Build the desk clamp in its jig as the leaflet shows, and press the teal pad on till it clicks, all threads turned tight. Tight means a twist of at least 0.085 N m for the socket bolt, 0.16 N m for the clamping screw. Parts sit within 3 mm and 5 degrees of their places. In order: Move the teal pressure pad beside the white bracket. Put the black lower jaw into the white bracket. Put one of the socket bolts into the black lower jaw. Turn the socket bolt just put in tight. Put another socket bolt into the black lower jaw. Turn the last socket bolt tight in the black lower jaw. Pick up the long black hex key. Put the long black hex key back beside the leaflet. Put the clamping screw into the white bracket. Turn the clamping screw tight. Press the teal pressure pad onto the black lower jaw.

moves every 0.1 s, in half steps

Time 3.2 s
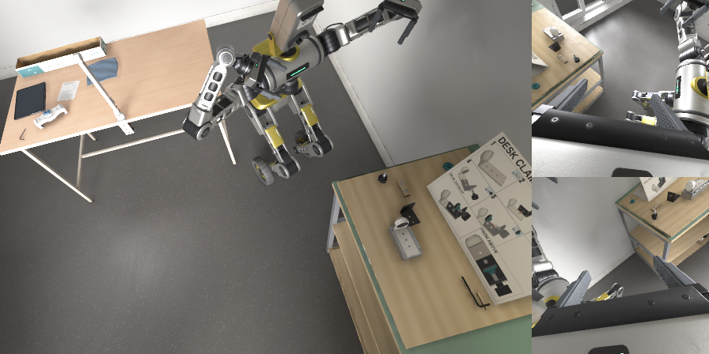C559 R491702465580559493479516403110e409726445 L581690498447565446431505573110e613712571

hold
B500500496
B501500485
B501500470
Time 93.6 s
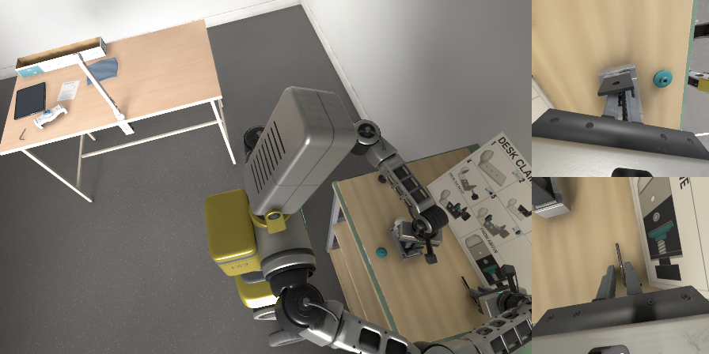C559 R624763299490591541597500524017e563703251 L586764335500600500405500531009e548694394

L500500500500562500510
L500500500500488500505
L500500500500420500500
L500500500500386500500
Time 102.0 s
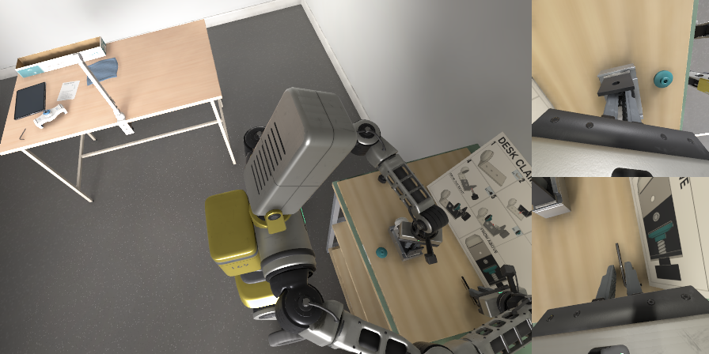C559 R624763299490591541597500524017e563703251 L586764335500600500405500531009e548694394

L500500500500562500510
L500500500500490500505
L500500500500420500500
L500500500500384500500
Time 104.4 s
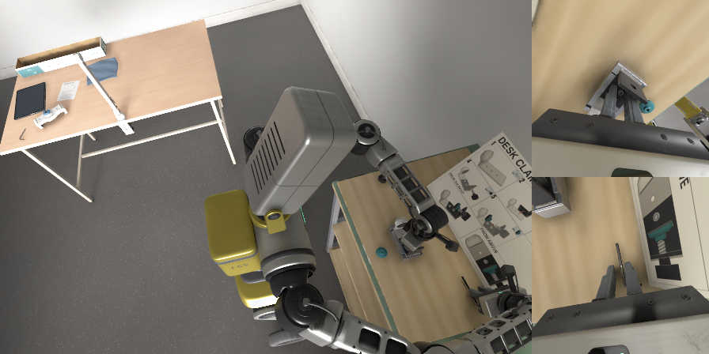C559 R624763299490591541597500524017e563703251 L586764335500600500427500431014e548694394

L500500500500428500500
L500500500500460500500
hold
hold
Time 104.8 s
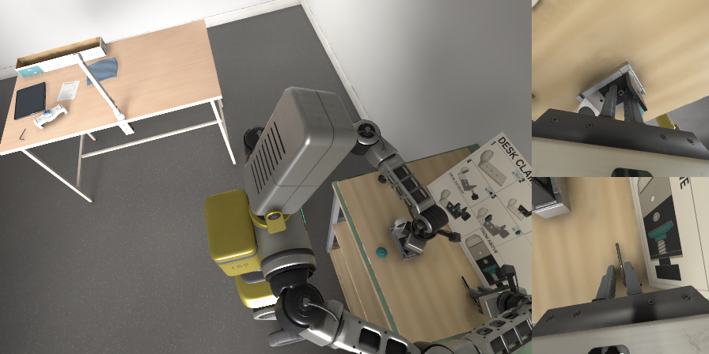C559 R624763299490591541597500524017e563703251 L586764335500600500447500415014e548694394

hold
L500500500500550500486
L500500500500600500500
L502500499500620500500
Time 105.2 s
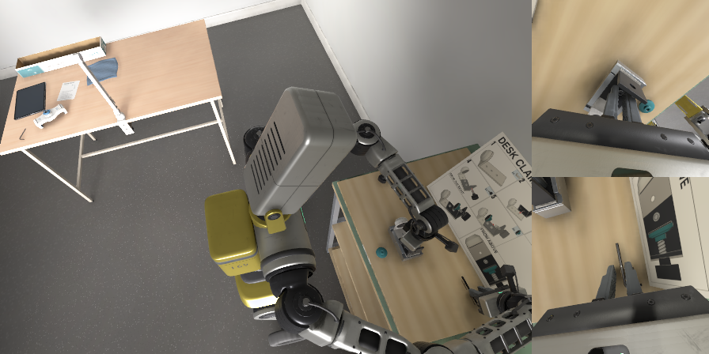C559 R624763299490591541597500524017e563703251 L586764335500600500414500449009e548694394

L502500499500620500500
L502500499499620498500
L502500499499618498500
L500500500500598500500
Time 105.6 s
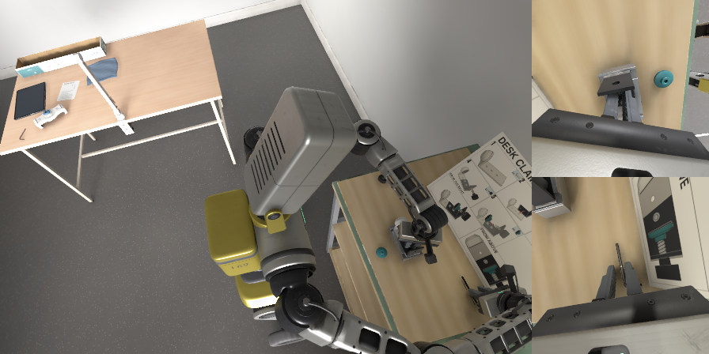C559 R624763299490591541597500524017e563703251 L586764335500600500405500532009e548693394

L499500498500562500510
L499500498500488500505
L500500500500420500500
L500500500500386500500
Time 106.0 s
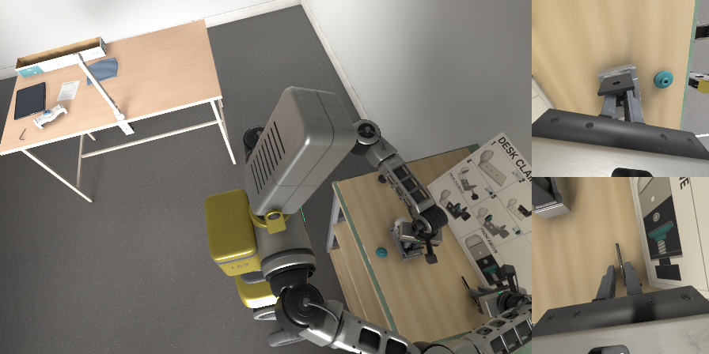C559 R624763299490591541597500524017e563703251 L586764335500600500401500511014e548694394

L500500500500378500500
L500500500500378500500
L500500500500382500500
L500500500500404500500
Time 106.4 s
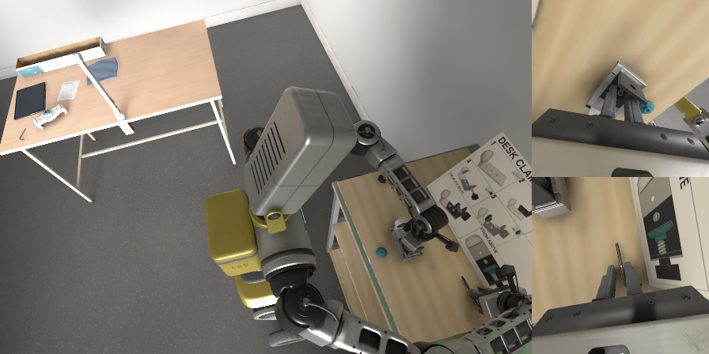C559 R624763299490591541597500524017e563703251 L586764335500600500428500431014e548694394

L500500500500438500486
L500500500500510500500
L501500502500580500500
L501500502500614500500
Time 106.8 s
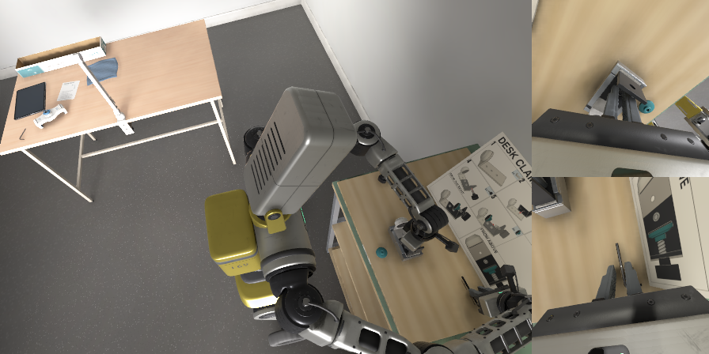C559 R624763299490591541597500524017e563703251 L586764335500600500415500448009e547694394

L500500500500620500500
L500500500500622500500
L500500500500618500500
L500500500500598500500
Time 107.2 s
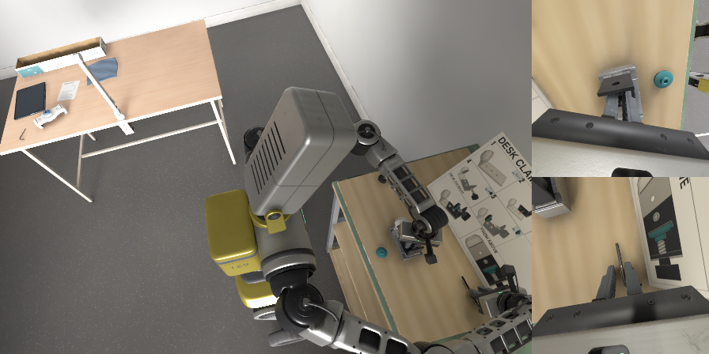C559 R624763299490591541597500524017e563703251 L586764335500600500405500531009e548694394

L500500500500562500510
L500500500500490500505
L500500500500420500500
L500500500500384500500
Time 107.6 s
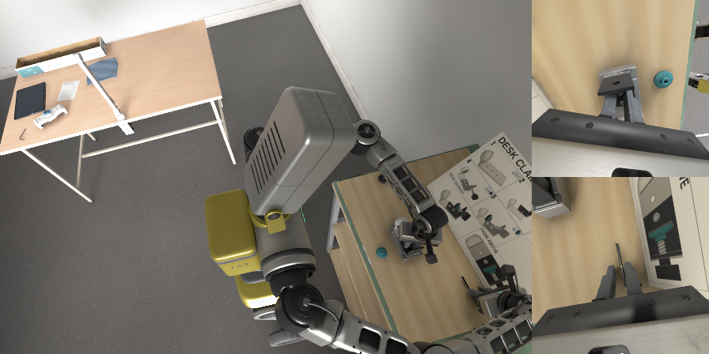C559 R624763299490591541597500524017e563703251 L586764335500600500401500510014e547694394

L500500500500378500500
L500500500500378500500
L500500500500382500500
L500500500500404500500
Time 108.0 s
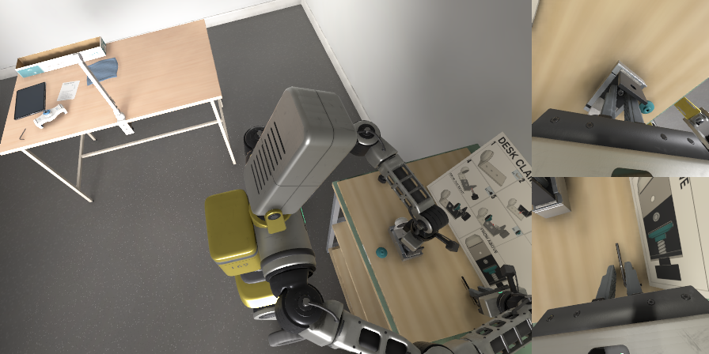C559 R624763299490591541597500524017e563703251 L586764335500600500428500431014e547694394

L500500500500438500486
L500500500500510500500
L501500502500580500500
L501500502500614500500
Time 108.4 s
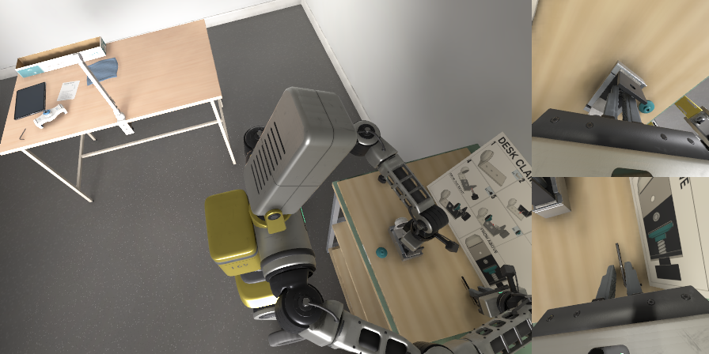C559 R624763299490591541597500524017e563703251 L586764335500600500415500448009e547694394

L500500500500622500500
L500500500500622500500
L500500500500618500500
L500500500500596500500
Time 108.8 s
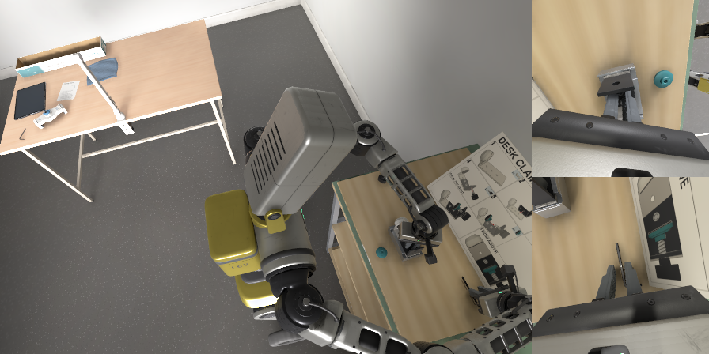C559 R624763299490591541597500524017e563703251 L586764335500600500405500531009e548694394

L500500500500562500510
L500500500500490500505
L500500500500420500500
L500502500500386500500
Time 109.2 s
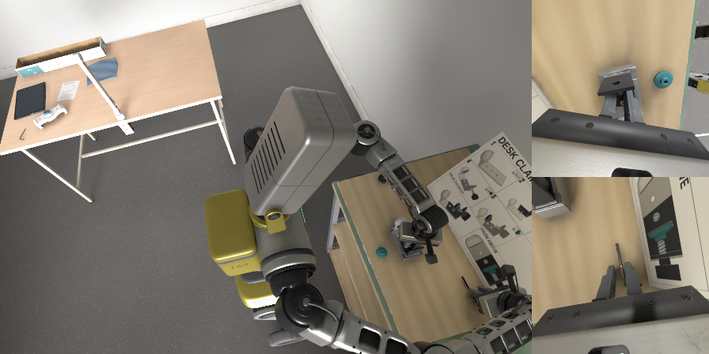C559 R624763299490591541597500524017e563703251 L586764335500600500401500510014e547694394

L500500500500378500500e500496500
L500500500500378500500
L500500500500382500500
L498502501500404500500
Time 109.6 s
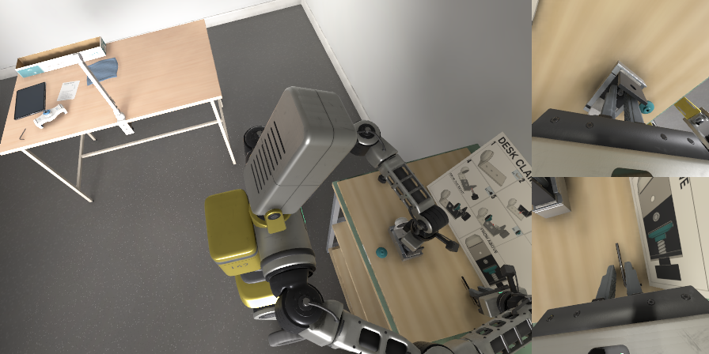C559 R624763299490591541597500524017e563703251 L586764335500600500428500431014e548694394

L498500501500438500486
L500500500500510500500
L502500499500580500500
L502500499500614500500
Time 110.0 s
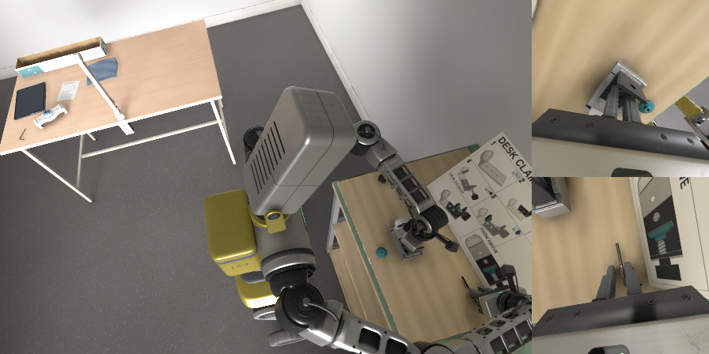C559 R624763299490591541597500524017e563703251 L586764335500600500415500448009e547694394

L502500499500622500500
L502500499500622500500
L500500500500618500500
L499500498500596500500
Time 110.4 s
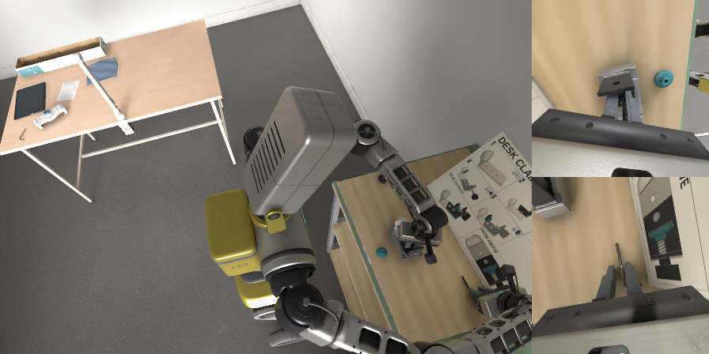C559 R624763299490591541597500524017e563703251 L586764335500600500405500531009e548694394

L500500500500562500510
L500500500500490500505
L499500498500420500500
L499500498500386500500
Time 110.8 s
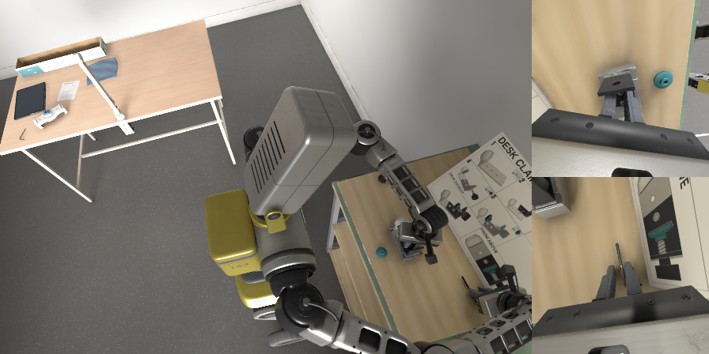C559 R624763299490591541597500524017e563703251 L586764335500600500401500510014e548694394

L500500500500386500500
L501500502500428500500
L501500502500474500500
hold
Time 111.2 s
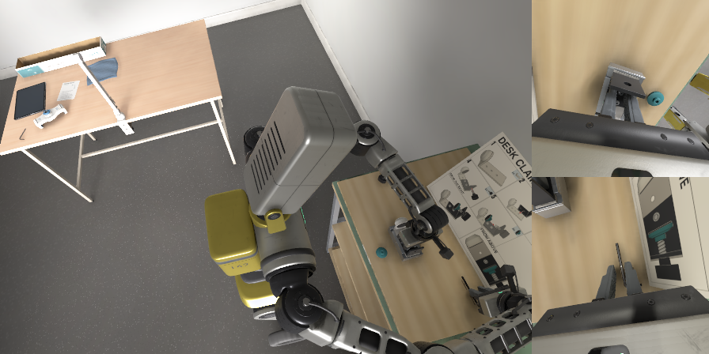C559 R624763299490591541597500524017e563703251 L586764335500600500405500468014e547694394

hold
L500500500500450500500
L500500500500404500500
L500500500500406500500
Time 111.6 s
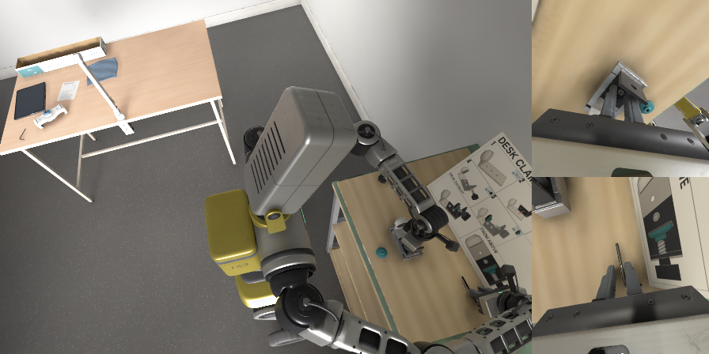C559 R624763299490591541597500524017e563703251 L586764335500600500428500431014e547694394

L500500500500438500486
L500502500500510500500
L500502500500580500500
L500502500500614500500
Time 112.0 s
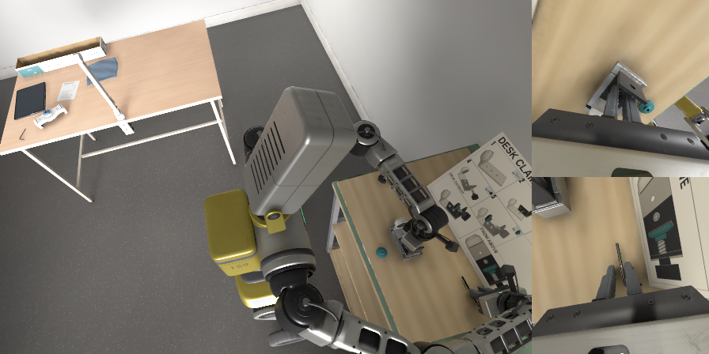C559 R624763299490591541597500524017e563703251 L586764335500600500415500448009e547694394

L500502500500622500500
L500502500500622500500
L500500500500618500500
L500500500500596500500
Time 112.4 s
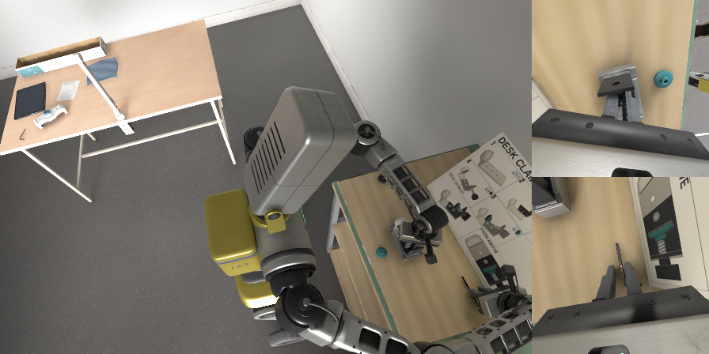C559 R624763299490591541597500524017e563703251 L586764335500600500405500531009e548694394

L500500500500562500510
L500500500500490500505
L502500499499420498500
L502500499500386500500
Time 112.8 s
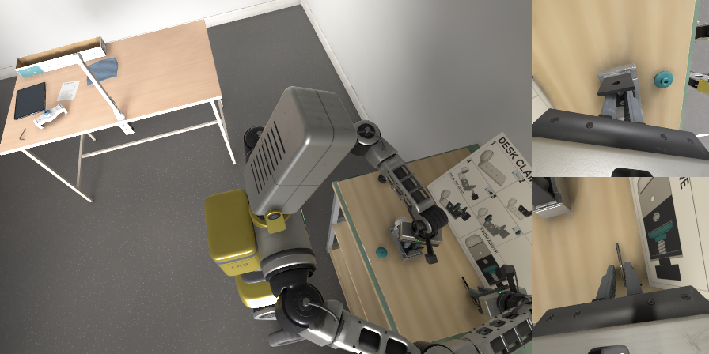C559 R624763299490591541597500524017e563703251 L586764335500600500401500510014e547694394

L500500500500378500500
L498500501500378500500
L498500501500382500500e502494499
L500500500500404500500
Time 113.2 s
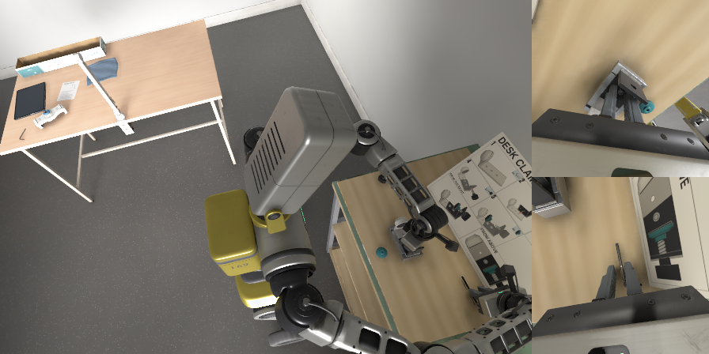C559 R624763299490591541597500524017e563703251 L586764335500600500428500431014e548694394

L500500500500438500486
L500500500500510500500
L503500501500580500500
L503500501500614500500
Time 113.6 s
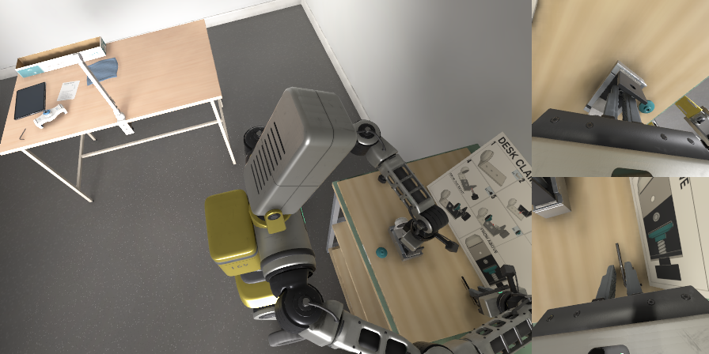C559 R624763299490591541597500524017e563703251 L586764335499600500415500448009e548694394

L502500499500620500500
L500500500500622500500
L500500500500618500500
L500500500500598500500
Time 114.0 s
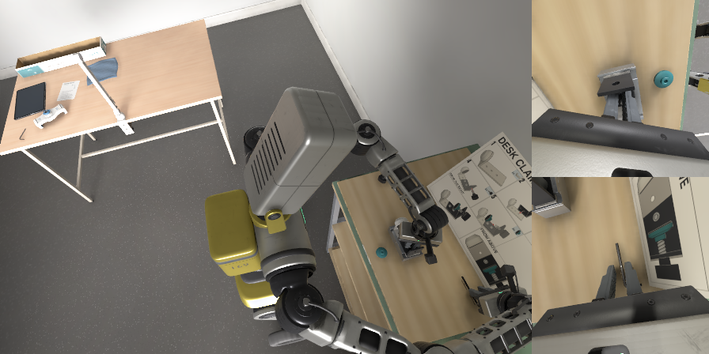C559 R624763299490591541597500524017e563703251 L586764335500600500405500531009e548693394

L500500500500564500510
L500500500500490500505
L500500500500418500500
L500500500500384500500
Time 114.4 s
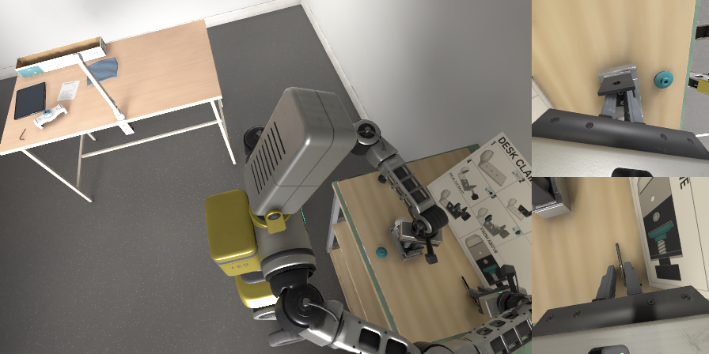C559 R624763299490591541597500524017e563703251 L586764335500600500401500510014e548694394

L500500500500380500500
L500500500500380500500
L500500500500382500500
L498500501500402500500
